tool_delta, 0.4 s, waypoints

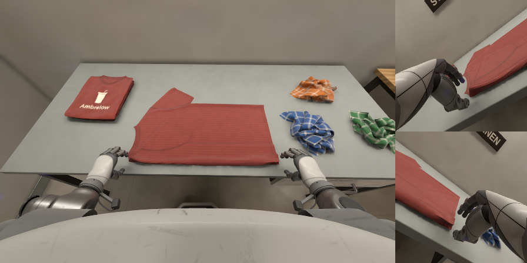R 353 569 209, 0 91 42, 0 -42 91, 43, tips 14 21 134, 25 80 135, 7 80 135, -11 81 131. L -301 570 216, 0 91 42, -1 42 -91, 43, tips 14 -21 134, 25 -80 135, 6 -81 135, -12 -81 132. Base. Head 0 57. Camera 1435, 0 84 54, 100 0 0

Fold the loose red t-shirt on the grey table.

R490508482504501500500t500500500i500500500m500500500r500500500 L494495491498500500501t500501500i500499500m499499500r500500501 B500500500
